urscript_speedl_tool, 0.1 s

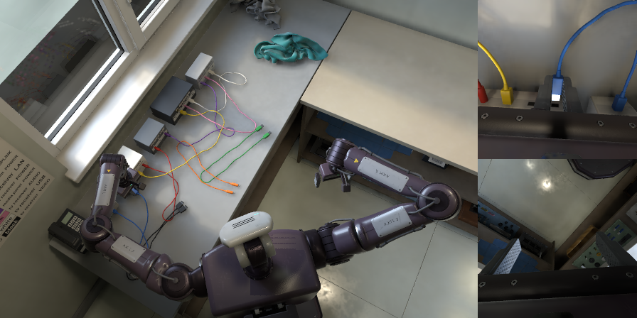R 229 1328 529, 0 100 0, -97 0 -22, 110. L -562 1501 575, -1 100 1, -50 0 -87, 14. Base. Camera 1561, -8 90 42, 100 8 0

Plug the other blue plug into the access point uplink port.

speedl(in_tool([0.000, 0.000, 0.000, 0.00, 0.00, 0.00]), a=5) # right
rq_move(0) # right
speedl(in_tool([-0.026, -0.002, 0.040, 0.00, 0.00, 0.00]), a=5) # left
rq_move(255) # left
set_base([0.000, 0.000, 0.00])
